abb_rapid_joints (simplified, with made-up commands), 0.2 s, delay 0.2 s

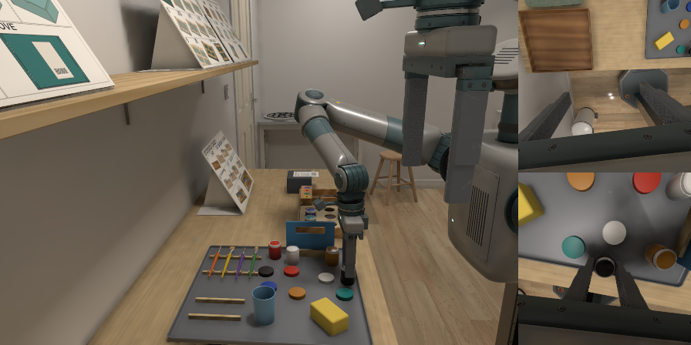R joints 110 25 -115 138 -89 66 111, 386 -91 48, 0 0 -100, -4 -100 0, 39. L joints 165 55 -122 100 134 -115 42, 395 397 476, 0 0 -100, 0 -100 0, 128. Torso joints 605. Base. Camera 594 861 627, 3 -95 -30, -100 -2 -4
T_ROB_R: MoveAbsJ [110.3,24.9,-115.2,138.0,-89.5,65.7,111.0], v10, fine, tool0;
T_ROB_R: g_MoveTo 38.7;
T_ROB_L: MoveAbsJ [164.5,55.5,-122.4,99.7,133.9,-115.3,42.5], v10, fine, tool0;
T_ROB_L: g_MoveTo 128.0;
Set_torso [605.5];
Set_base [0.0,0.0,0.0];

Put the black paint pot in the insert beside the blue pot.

T_ROB_R: MoveAbsJ [117.4,27.9,-109.3,137.5,-77.3,68.9,105.2], v300, fine, tool0;
T_ROB_R: g_MoveTo 28.8;
T_ROB_L: MoveAbsJ [164.6,55.5,-122.4,99.7,133.9,-115.3,42.5], v10, fine, tool0;
